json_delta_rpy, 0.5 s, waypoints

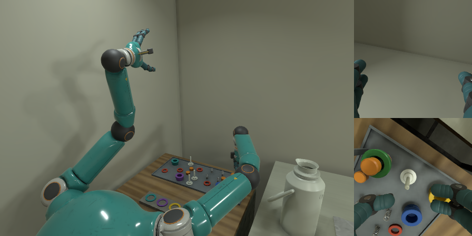R 674 -344 91, -1 -1 -100, -90 -43 1, 45, tips 0 -32 130, 12 30 130, -12 30 130. L 462 9 731, 100 2 8, 8 -12 -99, 126, tips 0 75 145, 12 -74 147, -12 -74 147. Base. Camera -339 -443 756, 87 37 -33, 38 -92 -5

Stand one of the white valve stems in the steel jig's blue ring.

{"right": {"position": {"x": 12.2, "y": -3.5, "z": -8.8}, "rotation": {"roll": 0.0, "pitch": -0.1, "yaw": 6.2}, "thumb": {"thumb_x": 0.0, "thumb_y": -0.7, "thumb_z": 0.8}, "index": {"index_x": 0.0, "index_y": 0.0, "index_z": 0.7}, "middle": {"middle_x": 0.0, "middle_y": 0.0, "middle_z": 0.7}}, "left": {"position": {"x": -0.1, "y": -0.5, "z": 0.0}}, "base": {"forward": -0.1, "left": 0.4, "turn_left": 0.0}}
